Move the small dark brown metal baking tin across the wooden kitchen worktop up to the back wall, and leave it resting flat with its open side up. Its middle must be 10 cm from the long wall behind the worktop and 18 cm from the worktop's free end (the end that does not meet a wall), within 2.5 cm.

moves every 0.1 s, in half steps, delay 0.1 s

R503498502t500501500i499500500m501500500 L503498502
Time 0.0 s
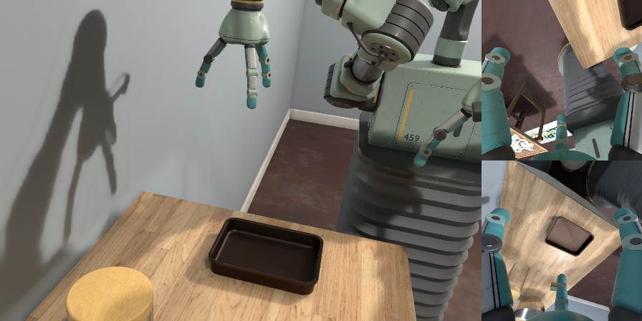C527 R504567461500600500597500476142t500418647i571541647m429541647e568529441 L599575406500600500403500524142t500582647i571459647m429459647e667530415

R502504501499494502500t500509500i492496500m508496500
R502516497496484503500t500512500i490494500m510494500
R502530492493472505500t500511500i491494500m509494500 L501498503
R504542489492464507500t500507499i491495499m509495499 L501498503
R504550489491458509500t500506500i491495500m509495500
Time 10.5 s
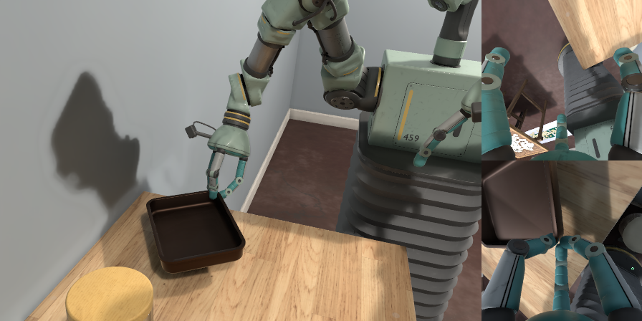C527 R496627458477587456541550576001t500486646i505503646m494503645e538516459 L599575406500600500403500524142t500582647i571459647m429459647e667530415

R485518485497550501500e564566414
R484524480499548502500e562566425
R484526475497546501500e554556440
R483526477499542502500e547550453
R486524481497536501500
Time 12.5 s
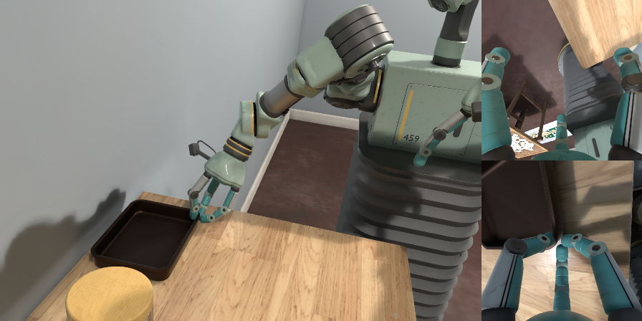C527 R489637452459587472573550547007t500483647i508504647m492505645e552534441 L599575406500600500403500524142t500582647i571459647m429459647e667530415

Rt500489500i515509500m486508501
Rt500496501
Ri503502501
R502490501t500493500i508505500m491505500
R500478500t500489499i511507500m488506500
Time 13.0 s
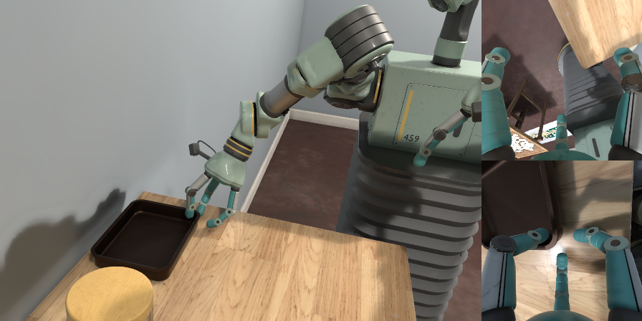C527 R489637452459587472573550547040t500471647i525514646m476514646e552534441 L599575406500600500403500524142t500582647i571459647m429459647e667530415

R500456500e511456522
R502432501t500495500m494503500e518430537
R510410506e530410553
R522396514e546400566
R532400520e555406569
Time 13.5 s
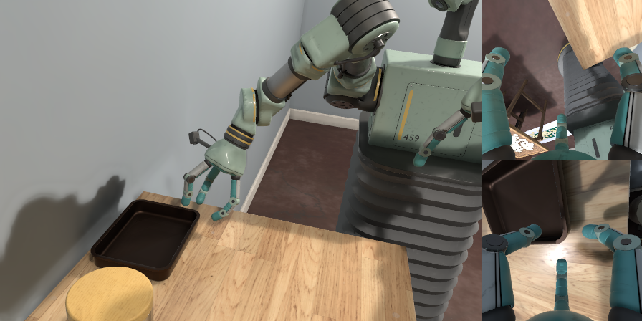C527 R489626452459587472573550547064t500460646i535520646m465520647e557520449 L599575406500600500403500524142t500582647i571459647m429459647e667530415

R540416527e556422563
R535442524
R524468515
hold
R503496502
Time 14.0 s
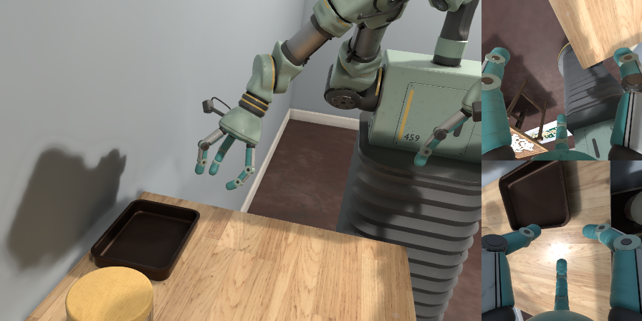C527 R495612456459587472573550547065t500459647i535520646m465520647e565509458 L599575406500600500403500524142t500582647i571459647m429459647e667530415

hold
hold
hold
hold
hold
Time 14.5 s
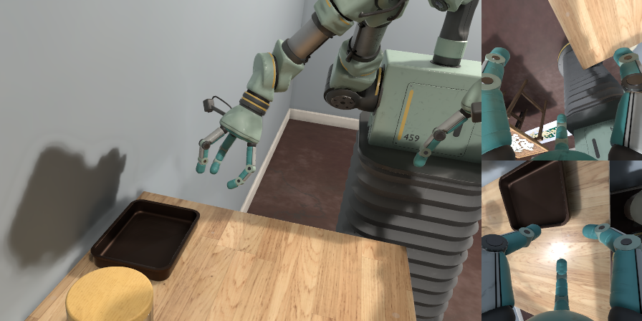C527 R496612456459587472573550547065t500459647i535520646m465520647e565509458 L599575406500600500403500524142t500582647i571459647m429459647e667530415

hold
hold
hold
hold
hold
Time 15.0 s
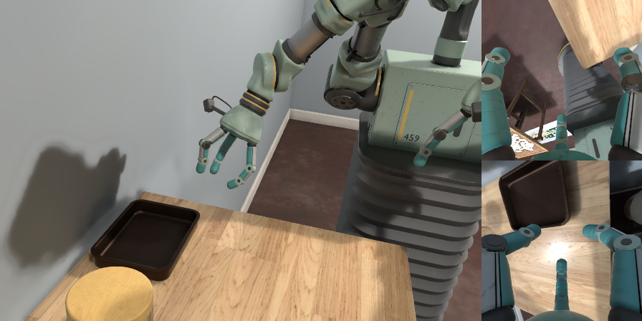C527 R496612456459587472573550547065t500459647i535520646m465520647e565509458 L599575406500600500403500524142t500582647i571459647m429459647e667530415

hold
hold
hold
hold
hold
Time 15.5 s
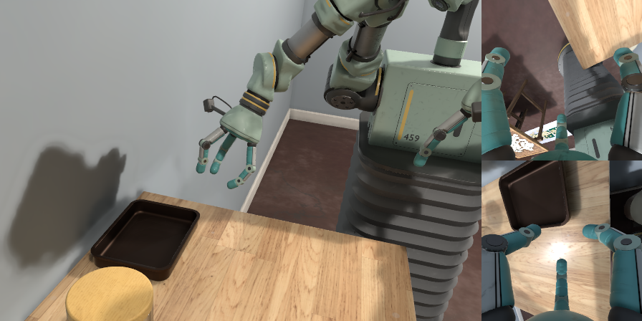C527 R496612456459587472573550547065t500459647i535520646m465520647e565509458 L599575406500600500403500524142t500582647i571459647m429459647e667530415

done
